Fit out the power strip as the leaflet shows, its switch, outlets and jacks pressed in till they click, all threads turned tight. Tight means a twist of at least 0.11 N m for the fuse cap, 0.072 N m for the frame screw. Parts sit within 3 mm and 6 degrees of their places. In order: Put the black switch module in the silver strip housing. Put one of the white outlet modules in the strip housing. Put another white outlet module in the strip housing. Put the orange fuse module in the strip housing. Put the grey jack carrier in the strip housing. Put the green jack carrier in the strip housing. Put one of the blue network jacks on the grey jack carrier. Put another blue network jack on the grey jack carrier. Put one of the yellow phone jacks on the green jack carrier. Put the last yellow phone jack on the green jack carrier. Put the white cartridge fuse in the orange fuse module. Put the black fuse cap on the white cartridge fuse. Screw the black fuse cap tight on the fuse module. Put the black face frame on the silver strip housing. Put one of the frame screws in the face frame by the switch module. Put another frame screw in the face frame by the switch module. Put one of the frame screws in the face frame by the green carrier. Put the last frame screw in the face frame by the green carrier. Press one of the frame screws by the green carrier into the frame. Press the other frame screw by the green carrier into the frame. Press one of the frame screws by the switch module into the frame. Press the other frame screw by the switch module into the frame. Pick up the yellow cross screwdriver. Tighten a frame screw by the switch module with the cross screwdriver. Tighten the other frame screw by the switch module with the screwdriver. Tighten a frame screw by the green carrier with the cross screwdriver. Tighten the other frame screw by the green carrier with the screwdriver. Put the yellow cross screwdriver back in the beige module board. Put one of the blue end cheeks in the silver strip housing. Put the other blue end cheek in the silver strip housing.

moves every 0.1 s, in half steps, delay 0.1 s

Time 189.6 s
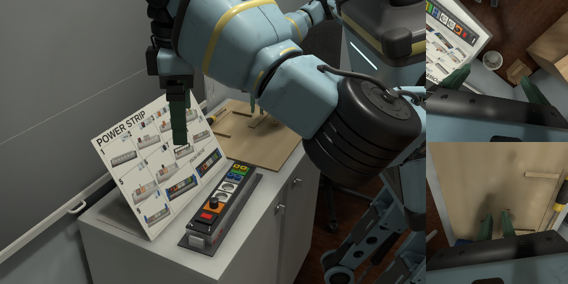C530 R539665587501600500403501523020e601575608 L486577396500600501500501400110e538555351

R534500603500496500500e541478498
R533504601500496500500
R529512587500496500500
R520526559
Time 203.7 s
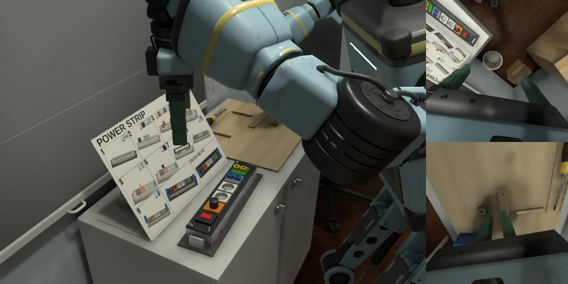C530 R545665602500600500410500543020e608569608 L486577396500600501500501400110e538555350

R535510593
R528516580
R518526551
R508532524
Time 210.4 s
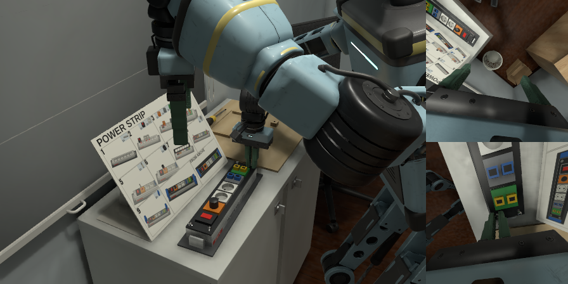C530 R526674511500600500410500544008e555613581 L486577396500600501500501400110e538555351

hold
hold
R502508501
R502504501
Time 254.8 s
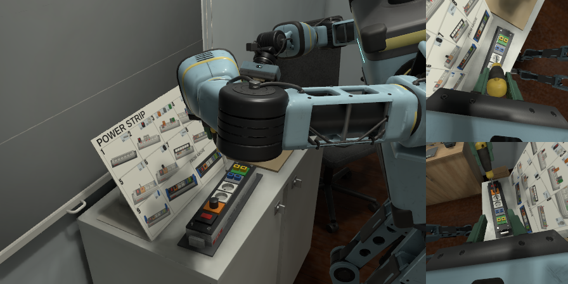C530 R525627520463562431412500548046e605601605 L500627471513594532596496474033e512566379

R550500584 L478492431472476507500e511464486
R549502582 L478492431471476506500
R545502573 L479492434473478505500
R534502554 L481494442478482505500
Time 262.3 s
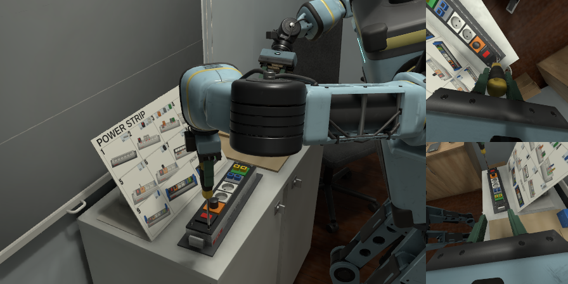C530 R541627547463562431412500547046e631574609 L494637442501600500506500400033e516560371

L499504497500604500500e500504500
L501504498499604502500
L500504500499602502500
L498504499500596500500
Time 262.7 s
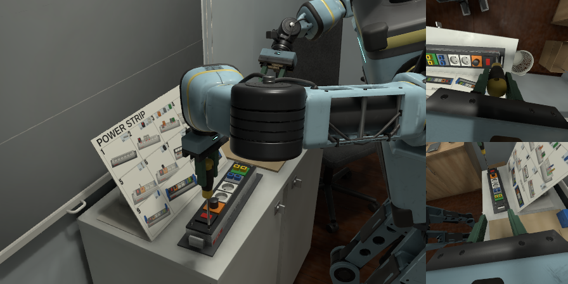C530 R541627547463562431412500547046e631574609 L494637442500600500434500425033e516562371

L498504499500558500500
L500504500500520500500
Le499494502
hold
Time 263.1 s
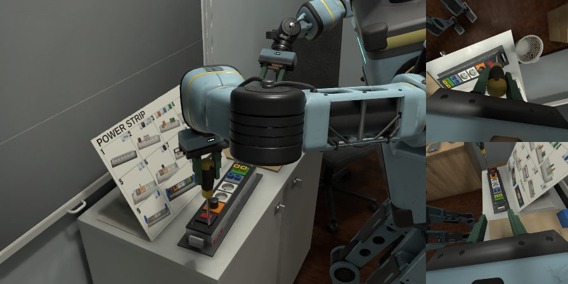C530 R541627547463562431412500547046e631574609 L494637442500600499411500454033e515563371

hold
L501498498
L501494498500492500500
L502492501500454500500
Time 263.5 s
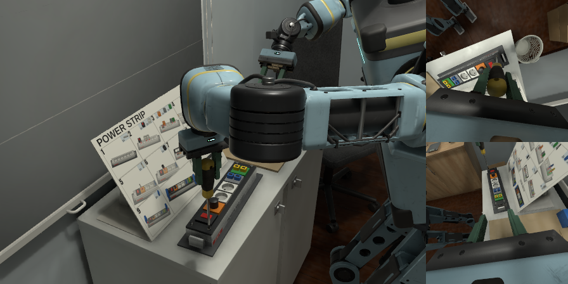C530 R541627547463562431412500547046e631574609 L494637441500600499412500453033e515562371

L501494503500414500500
L501496503500398500500e500492504
L502498501500396500500
L500500500500396500500
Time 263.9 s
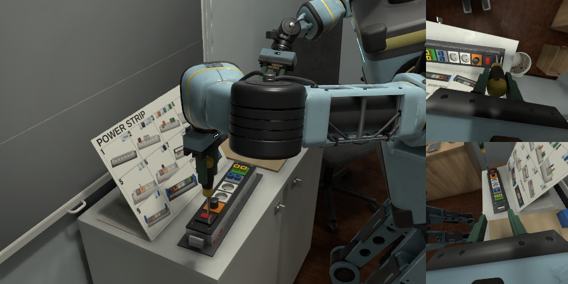C530 R541627547463562431412500547046e631574609 L494636442500600499456499410033e515561371

L499502502500396500500e500490504
L499500502500394500500
L499498502502396501500
L500500500500396500500
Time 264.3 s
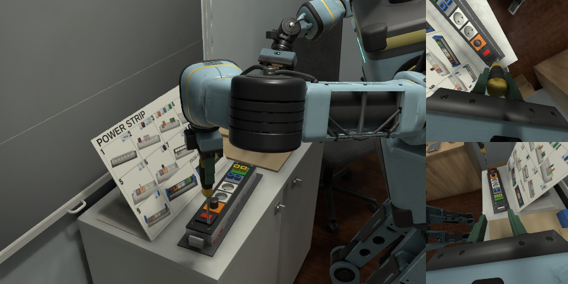C530 R541627547463562431412500547046e631574609 L494636442501600499534499406033e516559372

L499500502500396500500e501490503
L499500502500394500500
L499500502500396500500
L498500499500396500500e501490503
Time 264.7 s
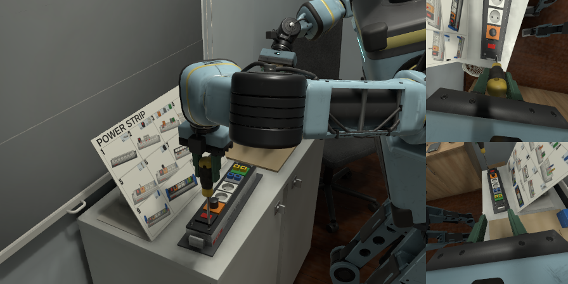C530 R541627547463562431412500547046e631574609 L494636442501600500591499459033e516558372

L498500499502396501500
L500498500502396501500
L498498499500394500500e501492503
L498500499498394499500
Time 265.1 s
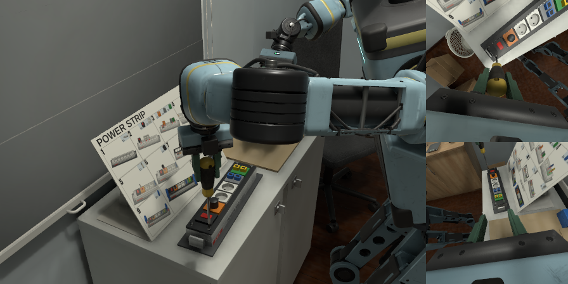C530 R541627547463562431412500547046e631574609 L493636442500600501593499537033e516557372

L500500500500394500500e501486507
L500500500500394500500
L499498497500394500500
L499500497500396500500
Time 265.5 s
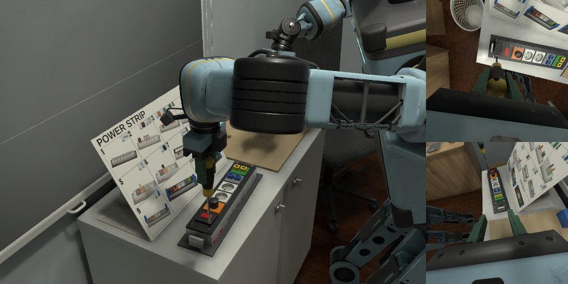C530 R541627547463562431412500547046e631574609 L493636442500600501538499593033e516554373

L501500498500396500500e502486505
L501500498500396500500
L500500500500402500500
L500506500500438500500
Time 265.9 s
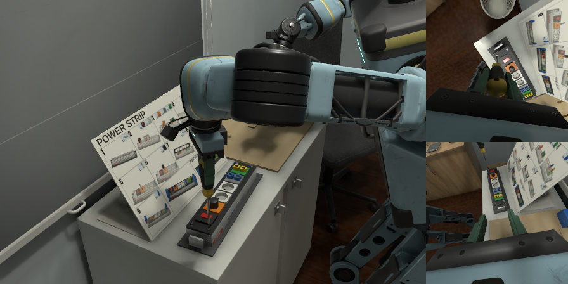C530 R541627547463562431412500547046e631574609 L493636442499600501461499592033e517552374

L500510500500486500500
L500508500500542500500e499502502
L500504500500584500500
L499504502498602499500
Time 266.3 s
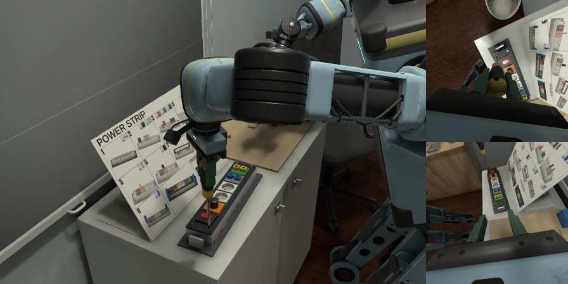C530 R541627547463562431412500547046e631574609 L493637442499600501466499594033e516552374

L500504500498606499500
L500504500501606498500e499512493
L502504501501606498500
L502504501500606500500
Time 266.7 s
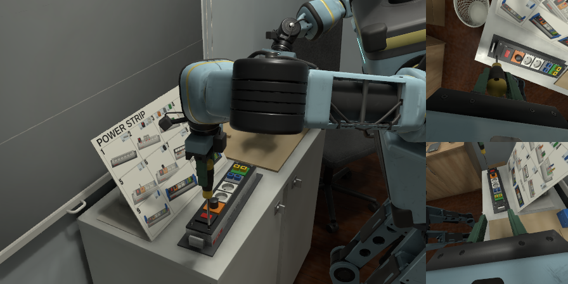C530 R541627547463562431412500547046e631574609 L493637442500600501543499590033e516555373

L502504501500608500500e499508497
L503504499500608500500
L503504499500606500500
L503504499500606500500
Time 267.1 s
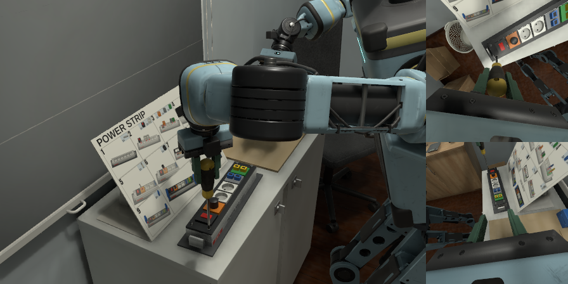C530 R541627547463562431412500547046e631574609 L493637442500600501595499531033e516556373

L503504499498606499500e498508499
L501504498498606499500
L501504498498606499500e498508499
L501504498500606500500
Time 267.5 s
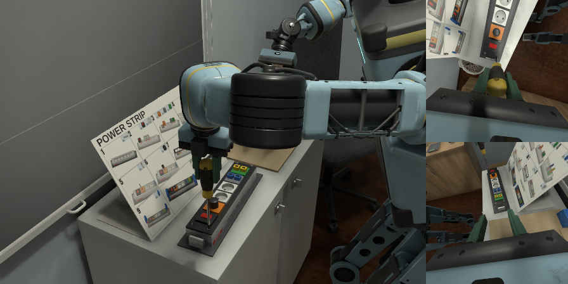C530 R541627547463562431412500547046e631574609 L494637442501600500588499453033e515559372

L501504498500606500500e499502502
L501504498500606500500
L501504498498606499500
L501504498500606500500
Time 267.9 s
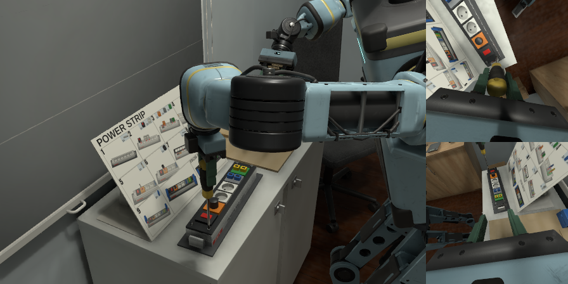C530 R541627547463562431412500547046e631574609 L494638442501600500527499404033e515559372

L499504497500606500500e500508496
L499504497500606500500
L499504497500606500500e501504498
L501504498500606500500
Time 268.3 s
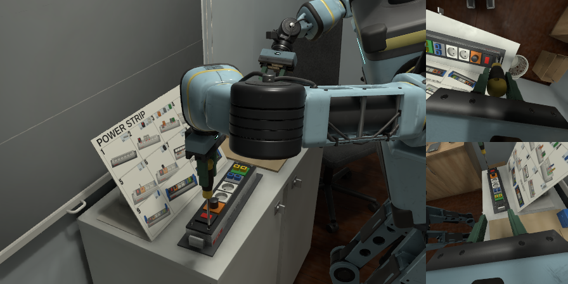C530 R541627547463562431412500547046e631574609 L494638442500600499450500414033e515561371

L500504500500600500500
L500504500498562499500
hold
hold
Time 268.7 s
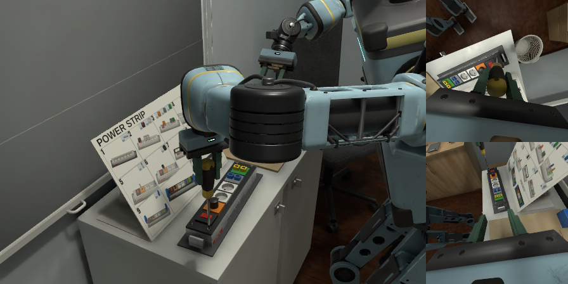C530 R541627547463562431412500547046e631574609 L494638442500600499411499455033e515562371

hold
L501498498
L501494498501492498500
L501492498500456500500e502488501
L502492501500416500500e500486504
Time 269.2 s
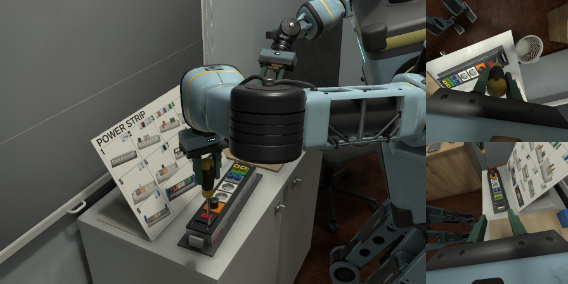C530 R540627547463562431412500547046e631574609 L494637441500600499414500449033e516562370

L501496503500398500500e499490506
L501500503500394500500
L499498502500396500500
L500502500501396498500e500494504
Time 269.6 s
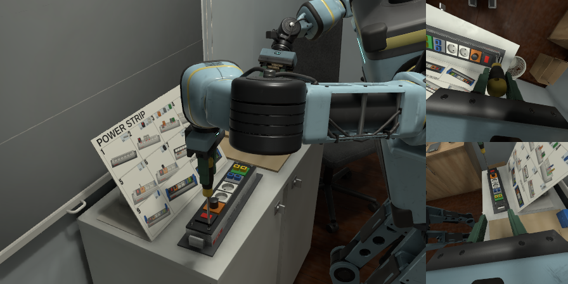C530 R541627547463562431412500547046e631574609 L494636442501600499473499404033e516560371

L499500502502396501500
L501498503500396500500
L501500503500394500500
L499500502500394500500e501490503
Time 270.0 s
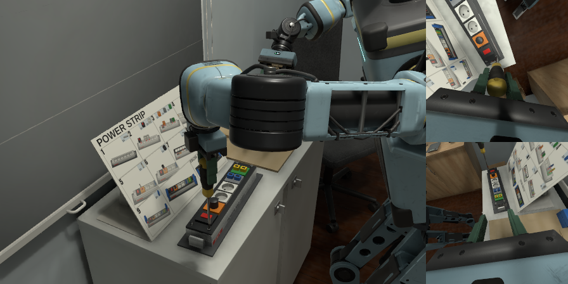C530 R541627547463562431412500547046e631574609 L494636442501600500551499414033e516559372

L498500499500396500500
L498498499500394500500
L498500499500394500500e501490503
L498500499500396500500
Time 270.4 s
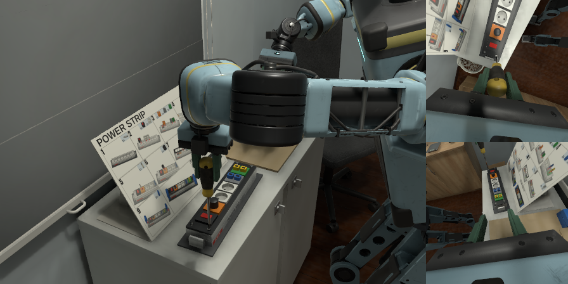C530 R541627547463562431412500547046e631574609 L494636442501600501597499476033e516558372

L499500502500394500500
L500498500500394500500e501492503
L498500499500394500500
L498500499500396500500e502486505
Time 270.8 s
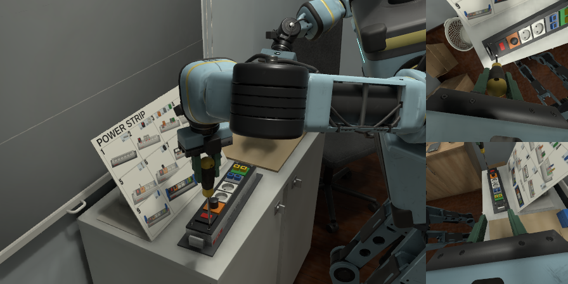C530 R541627547463562431412500547046e631574609 L493636442501600501585499553033e516556373

L498500499500396500500
L500500500500394500500
L501500498500394500500
L499498497500396500500e503482508
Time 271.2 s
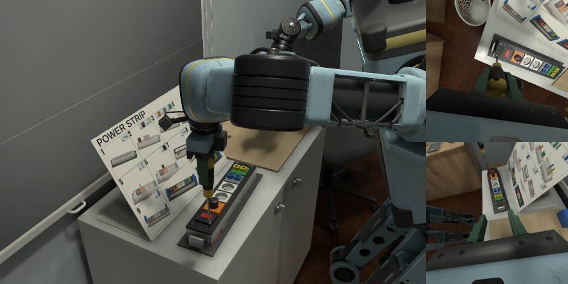C530 R541627547463562431412500547046e631574609 L493637442500600501520499598033e516553373

L501500498498396499500
L500500500498402499500
L500506500500440500500
L500510500500484500500
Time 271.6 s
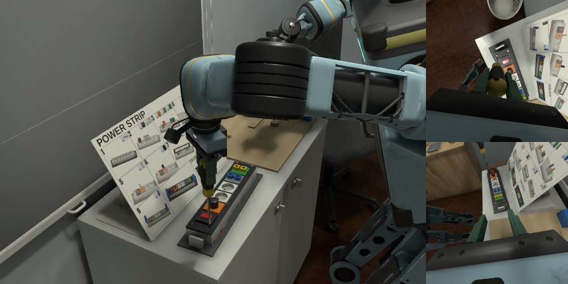C530 R541627547463562431412500547046e631574609 L493637442500600500450500587033e517550375

L500508500500540500500
L500504500500586500500
L500504500500604500500e498512495
L500504500500606500500
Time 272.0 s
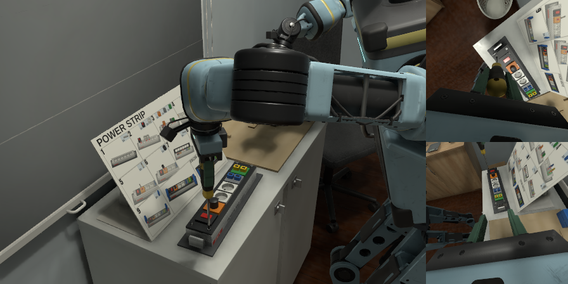C530 R541627547463562431412500547046e631574609 L493638442499600500486499599033e516552374

L502504501500608500500
L502504501500608500500e499508497
L500504500501606498500
L502504501499608497500
